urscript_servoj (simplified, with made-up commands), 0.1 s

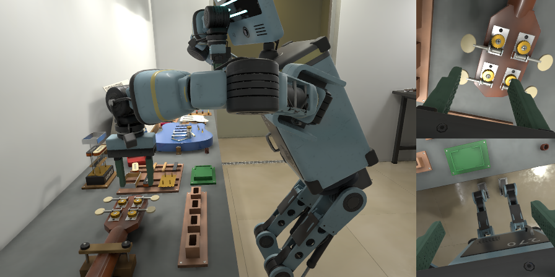R joints 148 9 -72 104 -54 102 -76, 299 16 339, 0 0 -100, 0 -100 0, 110. L joints -38 127 63 92 105 -83 -57, 541 351 127, 0 0 -100, 100 -2 0, 60. Torso joints 396. Base. Camera 376 1026 430, -3 -96 -28, -100 4 -4
right: servoj([2.5852, 0.1604, -1.2497, 1.8218, -0.9460, 1.7850, -1.3221])
right: rq_move(0)
left: servoj([-0.6626, 2.2165, 1.1028, 1.6049, 1.8241, -1.4475, -0.9872])
left: rq_move(116)
set_torso([0.396])
set_base([0.000, 0.000, 0.0000])

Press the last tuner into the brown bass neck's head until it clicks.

right: servoj([2.5846, 0.1611, -1.2501, 1.8220, -0.9466, 1.7852, -1.3231])
left: servoj([-0.5984, 2.1605, 1.0974, 1.6096, 1.8317, -1.5149, -1.0343])
left: rq_move(40)
